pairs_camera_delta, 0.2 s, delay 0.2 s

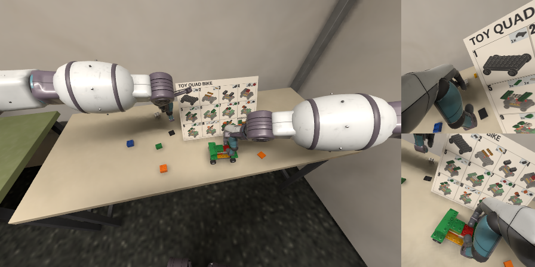R 127 70 643, -12 76 65, -10 -66 75, 13, tips 25 34 134, 26 79 136, 9 56 79. L -167 -95 685, 1 62 78, 49 68 -54, 26, tips 24 -26 133, 25 -90 135, 9 -55 93. Base. Head 6 51. Camera 606, 0 -63 -77

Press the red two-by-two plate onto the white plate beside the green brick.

R: position x=+0 y=+2 z=+0 rotation rx=+6.0 ry=-0.5 rz=+0.4 grip=-13 thumb thumb_x=+1 thumb_y=+15 thumb_z=-6 index index_x=+3 index_y=-15 index_z=-7 middle middle_x=+0 middle_y=+0 middle_z=+0 | L: position x=+0 y=+0 z=+0 grip=+1 thumb thumb_x=+0 thumb_y=+0 thumb_z=+0 index index_x=+0 index_y=+0 index_z=+0 middle middle_x=+0 middle_y=+0 middle_z=-1 | base forward=+0 left=+0 turn_left=+0.0
